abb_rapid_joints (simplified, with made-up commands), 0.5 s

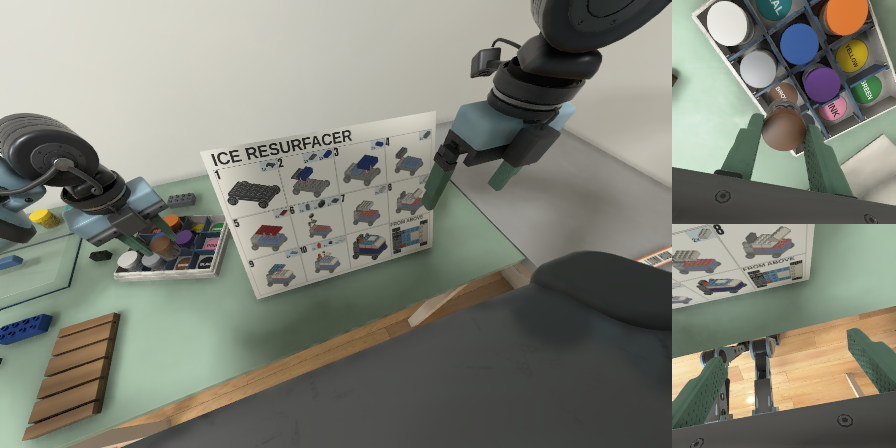R joints 16 131 29 131 126 -72 51, 366 -280 244, 0 0 -100, 0 -100 0, 110. L joints 115 43 -81 98 -95 95 -97, 540 228 104, 1 0 -100, 48 -88 0, 37. Torso joints 344. Base. Camera 205 -24 476, 57 -20 -80, -33 -95 0
T_ROB_R: MoveAbsJ [16.4,130.6,29.5,130.6,126.4,-72.2,50.8], v10, fine, tool0;
T_ROB_R: g_MoveTo 110.0;
T_ROB_L: MoveAbsJ [114.7,43.4,-81.3,98.2,-94.5,94.5,-97.0], v10, fine, tool0;
T_ROB_L: g_MoveTo 37.0;
Set_torso [344.2];
Set_base [0.0,0.0,0.0];

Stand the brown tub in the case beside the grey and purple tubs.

T_ROB_R: MoveAbsJ [16.5,130.5,29.5,130.7,126.4,-72.2,50.8], v10, fine, tool0;
T_ROB_L: MoveAbsJ [110.2,43.3,-83.1,97.4,-98.4,90.0,-97.6], v100, fine, tool0;
T_ROB_L: g_MoveTo 32.6;
Set_base [-0.1,0.1,0.0];
